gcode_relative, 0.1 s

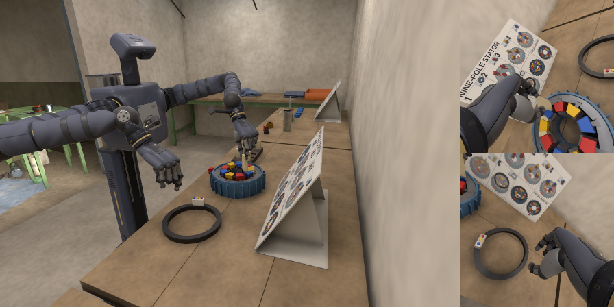R 450 -351 167, 0 0 -100, 100 0 0, 18, tips 15 23 124, 15 70 126, 7 44 74, -10 41 66, -21 39 59. L 575 -44 161, 3 -2 -100, -75 66 -4, 9, tips 15 -31 124, 16 -64 125, 7 -45 62, -10 -43 56, -22 -41 51. Base. Camera 861 -870 505, -36 86 -36, 93 37 -4

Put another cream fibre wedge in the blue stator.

T1 G91 G1 X0.0 Y0.0 Z0.0 A0.0 B0.0 C0.0 S18.0
T2 G91 G1 X0.2 Y-0.5 Z-0.9 A0.2 B0.2 C-0.2 S0.0
